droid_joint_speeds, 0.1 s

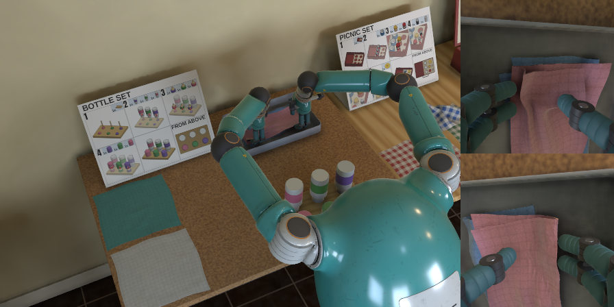R joints 119 50 -88 76 -94 72 57, 672 -129 41, 29 -2 -96, -96 4 -29, 40, tips 0 -29 145, 12 28 147, -12 28 147. L joints 125 38 -97 66 -85 66 52, 682 50 40, 29 -1 -96, 95 -5 30, 39, tips 0 29 145, 12 -28 146, -12 -28 146. Torso joints 373. Base. Camera -557 646 1405, 63 -26 -73, -43 -90 -6

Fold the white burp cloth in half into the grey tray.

[0.11, -0.02, 0.03, -0.09, 0.12, 0.18, -0.10, 0.68, 0.000, 0.000, 0.000, 0.000, 0.000, 0.000, 0.000, 0.000, 0.000, 0.24, -0.06, -0.26, -0.18, 0.45, 0.03, -0.21, 0.69, 0.000, 0.000, 0.000, 0.000, 0.000, 0.000, 0.000, 0.000, 0.000, 0.000, 0.000, 0.000, 0.00]
